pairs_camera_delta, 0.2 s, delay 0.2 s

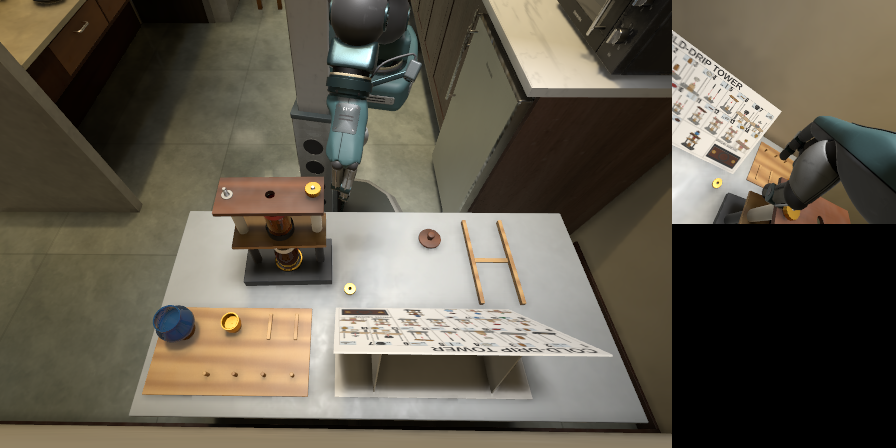R 20 -69 543, 0 53 85, -23 83 -52, 24, tips 15 20 124, 15 74 125, 6 43 74. Base. Camera 787, -1 -53 -85

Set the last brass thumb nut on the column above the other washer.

position x=+0 y=+0 z=+0 grip=+1 thumb thumb_x=+0 thumb_y=+0 thumb_z=+0 index index_x=+0 index_y=+0 index_z=+0 middle middle_x=+0 middle_y=+0 middle_z=+0 | base forward=+34 left=-1 turn_left=-3.3
